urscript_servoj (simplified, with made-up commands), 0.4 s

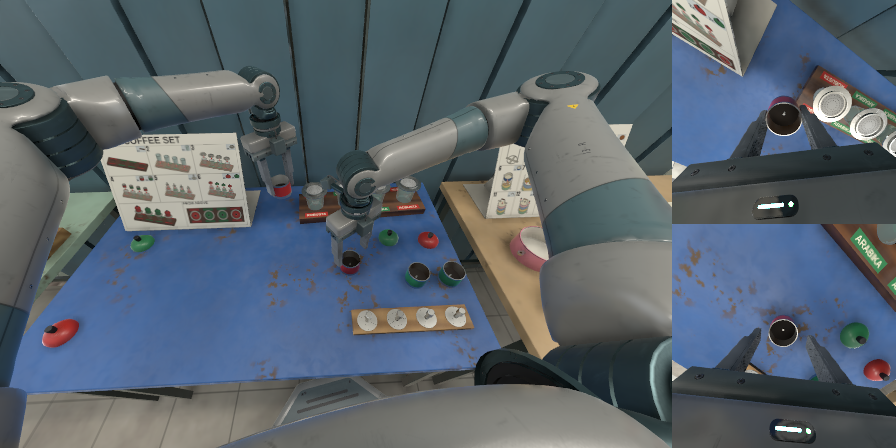R joints 99 35 -109 128 86 -74 68, 460 -137 80, 0 0 -100, 42 -91 0, 82. L joints 100 13 -100 75 101 -85 92, 682 25 167, -1 0 -100, 50 -86 -1, 57. Torso joints 673. Base. Head -13 49. Camera 133 -18 595, 64 -15 -75, -22 -97 0
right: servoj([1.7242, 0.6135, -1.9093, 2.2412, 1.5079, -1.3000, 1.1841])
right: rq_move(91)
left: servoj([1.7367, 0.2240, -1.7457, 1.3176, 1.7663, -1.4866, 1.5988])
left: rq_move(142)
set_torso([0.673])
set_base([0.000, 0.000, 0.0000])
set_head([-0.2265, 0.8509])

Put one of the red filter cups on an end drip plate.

right: servoj([1.7234, 0.6130, -1.9094, 2.2416, 1.5068, -1.2993, 1.1853])
left: servoj([1.7020, -0.0458, -1.7302, 0.9297, 1.7701, -1.5143, 1.4875])
left: rq_move(155)
set_base([0.000, 0.000, -0.0002])
